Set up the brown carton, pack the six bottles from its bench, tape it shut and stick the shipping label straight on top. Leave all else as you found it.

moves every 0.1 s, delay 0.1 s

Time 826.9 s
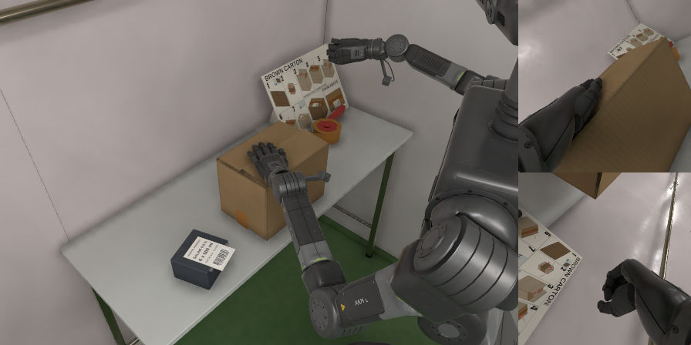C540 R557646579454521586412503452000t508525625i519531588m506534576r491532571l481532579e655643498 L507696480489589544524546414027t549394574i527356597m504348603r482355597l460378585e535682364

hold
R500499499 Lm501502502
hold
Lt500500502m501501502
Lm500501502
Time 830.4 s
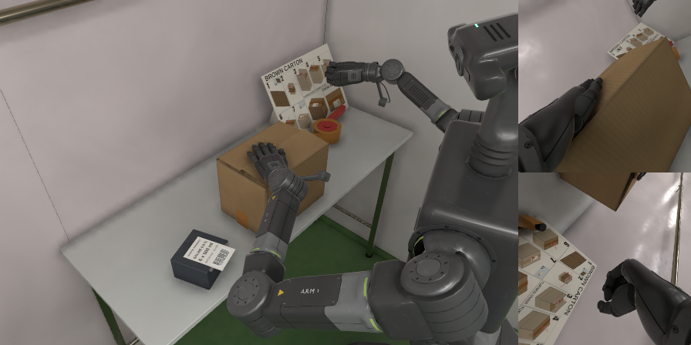C540 R557667579454522586412504452000t508525625i519531588m506534576r491532571l481532579e646679494 L507696480488589544524546414027t550394574i527357597m504347603r483355597l460378585e495675362

R499520499e495528499 Li499502503e491513506
R500519499e495527499 Li499502503m500500499e491513507
R500517499e496525500 Li499502502e491513507
R499516499e496523500 L500503499i499501501m500500501e492512507
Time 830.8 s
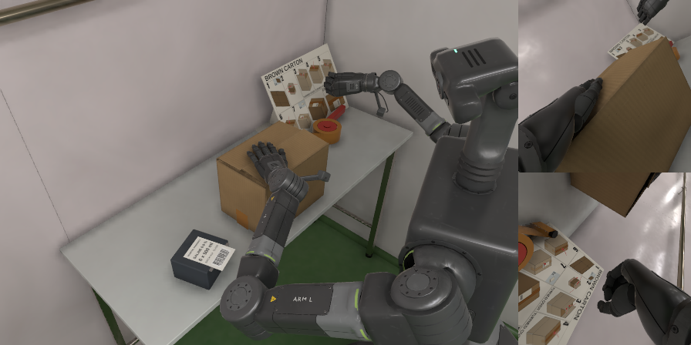C540 R557676579454522586412504452000t508525625i519531588m506534576r491532571l481532579e644690494 L507696480488589544524546414028t550394574i527356597m504347602r483355597l460378585e492680364

R499514499e495520499 Le494510506
R500510499e495516499 L500503498i499503503m500501501e495507505
R500508499e496514499 Lm500500499e496506504
R500506499e496511499 L500504499m500499499
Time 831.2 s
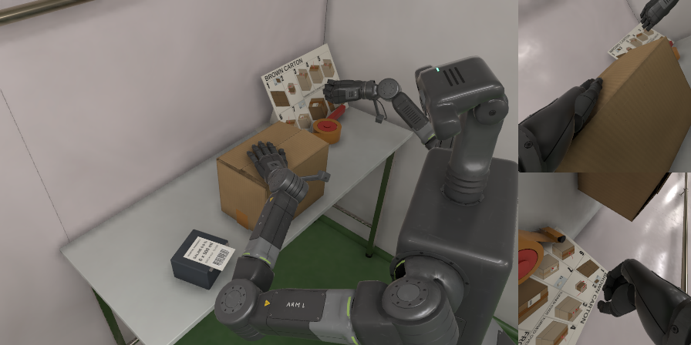C540 R557682579454522586412504452000t508525625i519531588m506534576r491532571l481532579e642698494 L507696480488589544524546414029t550394574i527356596m504346602r482355597l460378585e489684366

R500503499e496508499 Li500503504m500501501
hold
Lm500501501
hold
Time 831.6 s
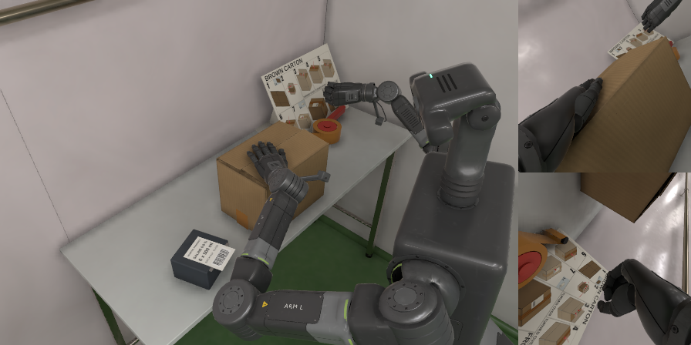C540 R557683579454522586412504452000t508525625i519531588m506534576r491532571l481532579e641699493 L507696480488589544524546414028t550394574i527356596m504346602r482355597l460378585e489685366

hold
R503503504497504501500t507497500i501510520m499506524r499505523l497512518 Lt501501502
R509508511493508501500t507493500i502541537m498539549r497538550l492539530 Li500504503
R517516521487515502500i504541531r496541543l492541524
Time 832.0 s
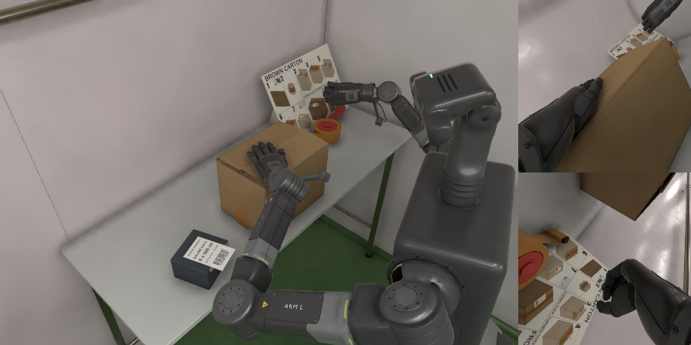C540 R559685581458526587410501457007t513522625i521545612m505543606r490540600l476547600e641699493 L507696480488589544524546414028t550394574i527356596m504346602r482355597l460378585e489685366

R525520529483521504500t502496499m499530519r498533521
R531522534481525506500i499510502m500511503r500514504l499512501 L500505498t501502502i500503503
R534520537482528509500m500504501 L500506497497501499500t502502501i500502503
R535515538484528513500 L500509496495501499500
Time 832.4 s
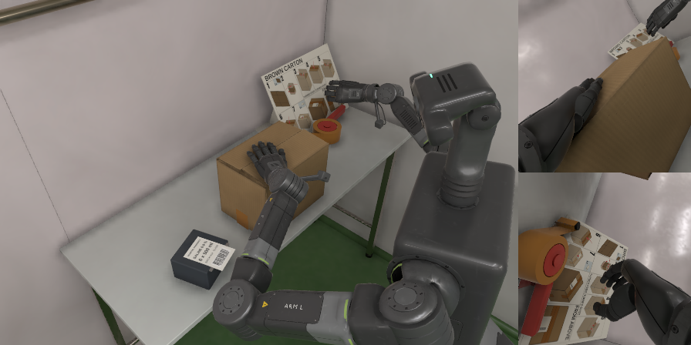C540 R572695595485546588402485491041t515519624i522574625m504575625r488575622l472577609e640699494 L507696480489589544524545414029t550395575i527356596m504346601r482355597l460377585e489684366

R534510538486527517500i499501500 L500511495494501499500t501501501l500501501
R528502537487523521500 L500512495494501499500t500501502i499504504
R520498533488518525500 L500513495494502499500t500500502i499504505m501502502
R507497524485510526500e476495513 L499513495t499500502l500500501
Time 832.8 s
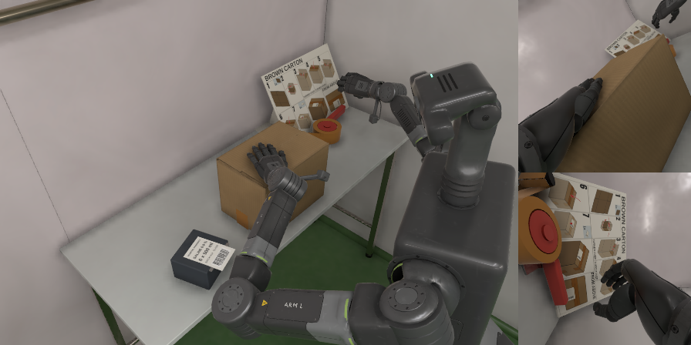C540 R585698611496561579413459527041t515519624i521575625m504575625r488575622l472577609e632700498 L507697479490591540523541412030t550394574i526355594m504344599r482353595l460377584e488683366

R495500513482502525500 Lt500501501m501504504r500503503
R485505501477496520500 Li500506507m501505505r500503504
R482513491472493514500 Lt501502502m501504505r500505505
R484518485470493508500 L500512497m501506507r500505506
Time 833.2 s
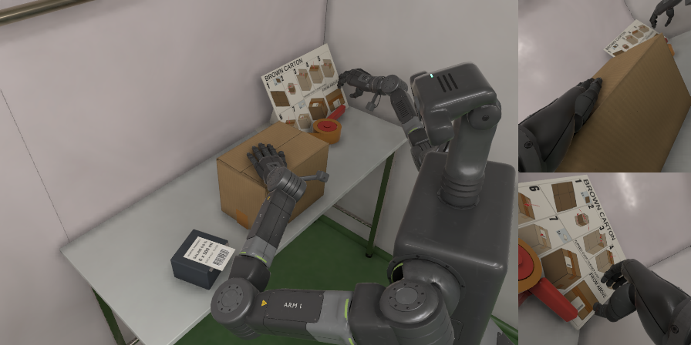C540 R580702612475580555426447542041t515518624i521575625m504575625r488575622l472577609e625694504 L506697479490591540522541412030t549394574i527354594m504344598r482353595l460376584e488683366

R488519483471495504500 Li500507508m501506508
R492516485477498501500 Lm501505506r500505506
R496510489485499500500 Li500507508m501506507r500506506
R498504494492500499500 Lt501501502i500508508m501507508r500506507l500501502
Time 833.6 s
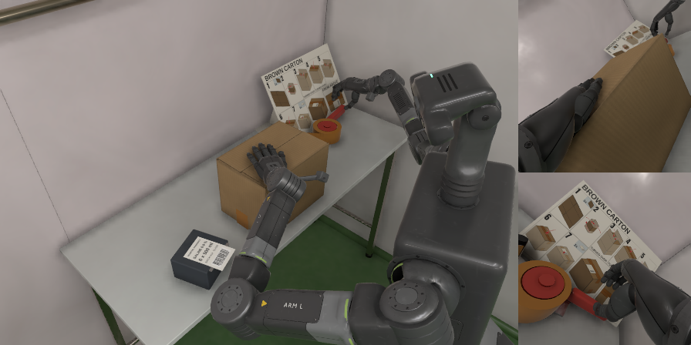C540 R576709605470592525426461554041t515518624i521575625m504575625r488575622l472577609e624689507 L506697479490591541522542412030t550394574i527355595m504344599r482353595l460376584e488683366

Li500508508r500506507
Li500508509m501507508r500506507l499501501
R500499499 Lt503502501i500508509m501508508r500507507l499501501
R500500499 Li500509509m501508509
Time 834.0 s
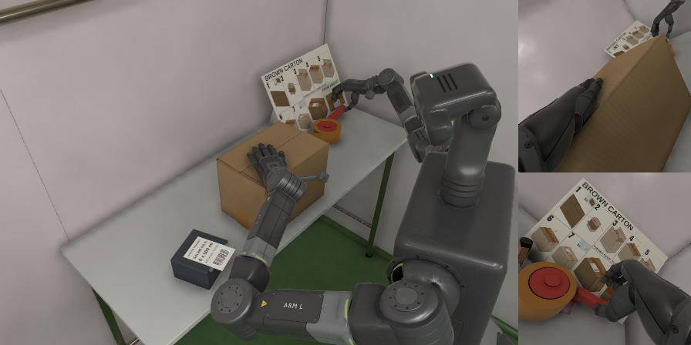C540 R576710604470593522426463556041t515518624i521575625m504575625r488575622l472577609e624688508 L506697479490591541522542412029t550395575i527355596m504345600r482354596l460377585e488683366

R498504500 Lt504502501r500507507
R496509501 Lt504502501i500509509m500508509r500507507
R494516503 Lr500507508
R492522505
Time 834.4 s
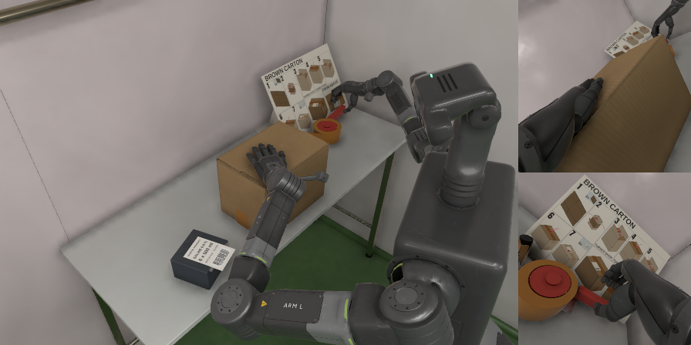C540 R575714605470593522426463556041t515518624i521575625m504575625r488575622l472577609e622688508 L506697479490591541522542412029t551395575i527356596m505346601r482355597l460377585e488683366

R492523505 Lt503502501
R493520504 Li499509509m500509509l501500500
R494518503 Lt502501501
R494516503
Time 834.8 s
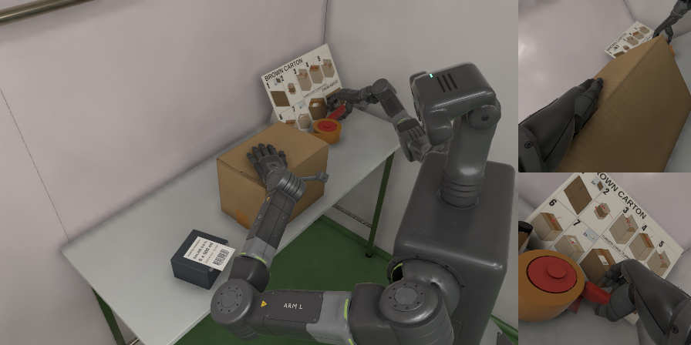C540 R572723607470593522426463556041t515518624i521575625m504575625r488575622l472577609e616688509 L506697479490590541522543412029t551395574i527357597m505346601r483355597l460377585e488683366

R495511502 Lt501501501m500509509
R497506501 Lt500501501r500507507
R499502500 Lt500500501
Lt500500501
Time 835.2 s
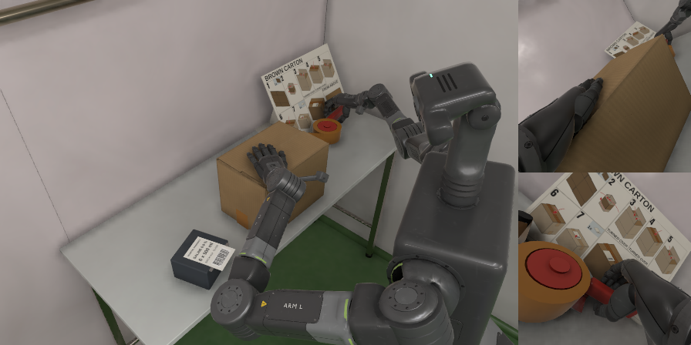C540 R570727608470593522426463555041t515518624i521575625m504575625r488575622l472577609e613686510 L506697479490590541522543412029t551395574i527357597m504346601r482355597l460377585e488683366

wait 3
Lt501501501i500509509m501510510
Lr500507508
R500498498
hold
Lr501508507
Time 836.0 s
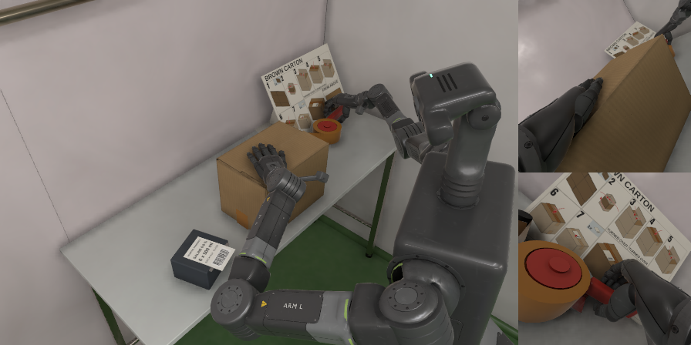C540 R571727608470593522426463555041t515518624i521575625m504575625r488575622l472577609e614686510 L506697479490590542522543412028t551395574i527357597m504346601r482355598l460377585e488683366

R500499499 Lr501508508
Rt500503500i500497500m500497500r500497500l501497500 Lr500507507
Rt500505500i500495500m500495500r500495500l501495500 Lr500507507
Ri500495500m500495500r500495500l500495500
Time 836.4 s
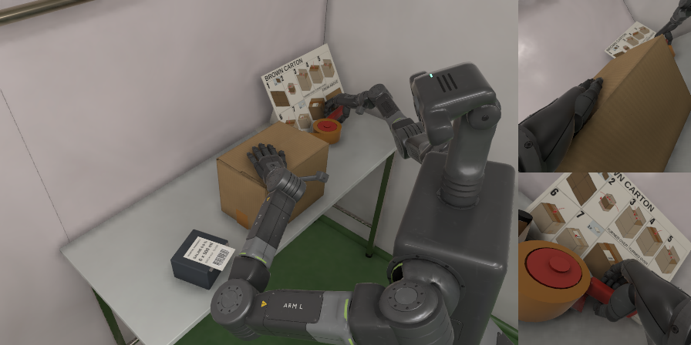C540 R571727608470593522426463556038t515520624i521573625m504573625r488573622l472576609e613686510 L506697479490590542522543412028t551395574i527357597m504346601r482355597l461377585e488683366

Rt500504500i500495500m500495500r500495500l500495500 Lm500510510
Rt500503500i500495500m500495500r500495500l500495500
Rt500503500i500495500m500495500r500495500l500495500 Lt501501501i499508509
Rt500504500i500495500m500495500r500495500l500495500 Lm501510511
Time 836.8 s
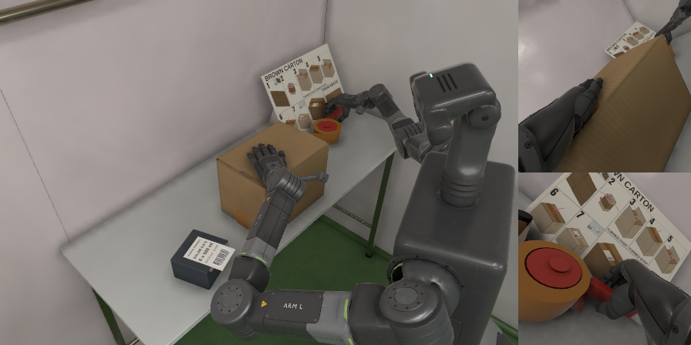C540 R571727608470593522426463556027t515525624i521567625m504567625r488567622l472569609e614686510 L506697479490590542522543412028t551395574i527357597m504346601r482355597l461377585e488683366

Rt500504500i500495500m500495500r500495500l500499500
Rt500499500i500495500m500495500r500497500l500501500
Ri500494500m500499500r500500499 Lt501501501i500509509m501509509
Rt501518495i500492497m500496498r500497499l500499500 Lr501507507
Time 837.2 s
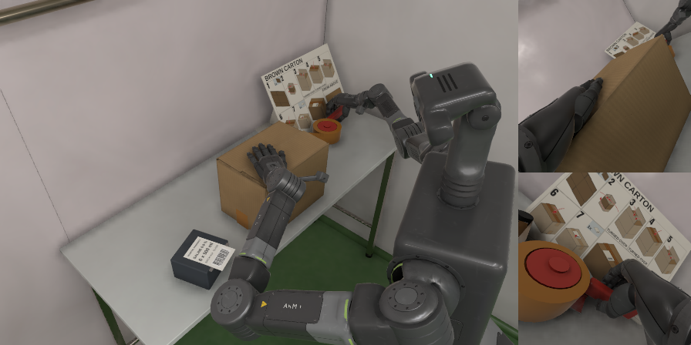C540 R571727608470593522426463555022t515525625i521562626m504562626r488563622l472568609e613686510 L506697479490590542522543412028t551395574i527357597m504346602r482355598l461377585e488683366

Rt503535487i499485493m500493496r500496499l500498500
Rt506546478i499478490m500489495r500494498l500497499 Lt500501501i500508508m501510509
Rt506543479i499477490m500488495r500493498l501497499 Li500507507
Rm501487495 Lt500500501m500510510
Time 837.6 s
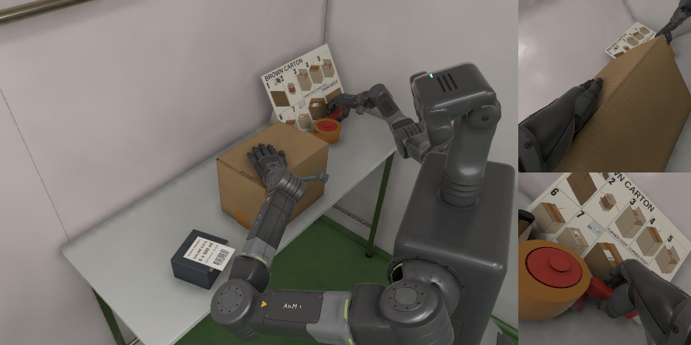C540 R571727608471593522425463555017t515529624i520561625m504562625r487563622l472566609e614686510 L506697479490590542522543412028t550395574i527357597m504347602r483356598l461377585e488683366

Ri501476489m501487494 Lt500500501r500506507
Rr501493498l500499500 Lt499500501
R500499499 Lt500501501
R501499497 Lt501501501r501506506
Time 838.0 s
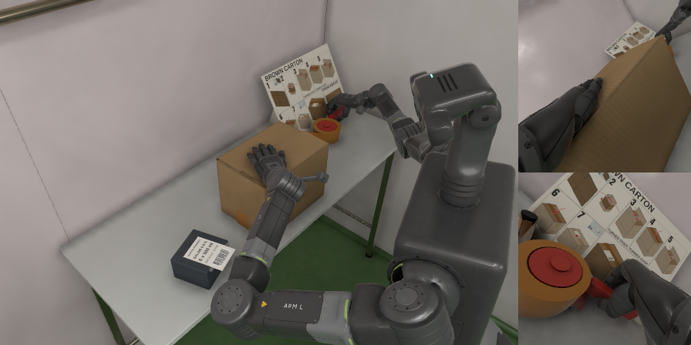C540 R571727608471593522425463555017t515529624i515561625m503561625r487562622l472566609e614686510 L506697479490590542522543412028t550394574i527356597m504346602r482355598l461377585e488683366

R503499495 Lt500501501
R506499490500502501500
R509499486t505542479i504475489l499498500
R510500482500502501500m501488495l501498500 Lt499500502
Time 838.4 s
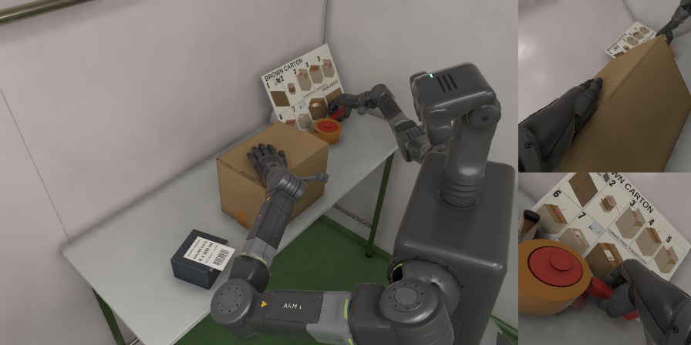C540 R573727606471593523426463556016t515529624i516561625m503561625r487561622l472565609e619692507 L506697479490590542522543412028t550394574i527357597m504346602r482355597l461377585e488683366

R511500481500503501500
R511500478500505500500i499475489r501495498l501498500
R510500475500507500500 Lt498501501m501511511
R509500472500508500500 Lt502503501
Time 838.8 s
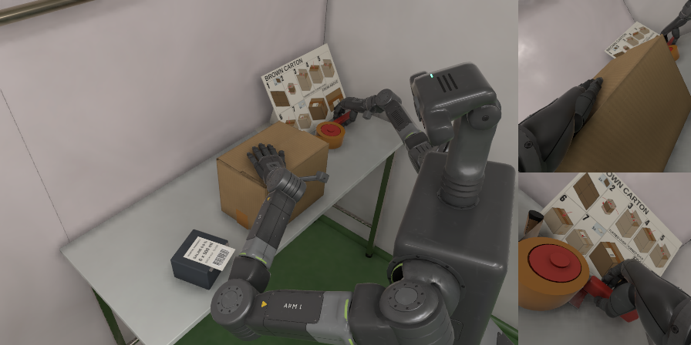C540 R578726598472593525429463560016t518529624i524561625m504560625r488560621l473563609e629701498 L506697479490590542522543412028t550394574i527357597m504346602r482355597l461377585e488683366

R509501470500509500500t500542478i494477490l500498500 Lt501502501
R509501470500510500500 Lt501501502r500506507
R508501470499511500500 Lt502501502i499508507
R508502472499510500500i491478490m501489495l501497499 Lt500501502
